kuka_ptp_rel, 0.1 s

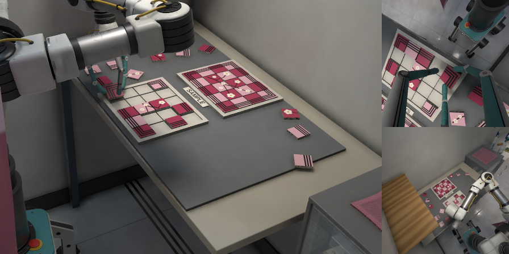R joints 109 4 -93 124 100 -96 18, 386 90 52, 5 -24 -97, -20 95 -24, 48, tips 0 -27 199, 29 15 200, -29 14 200. Torso joints 215. Base. Camera 88 -1283 922, 30 76 -58, 94 -33 6

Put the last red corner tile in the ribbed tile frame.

PTP_REL {A1 -0.35, A2 -0.18, A3 -0.43, A4 -0.03, A5 -0.52, A6 0.20, A7 0.14}
GRIP(32.9)
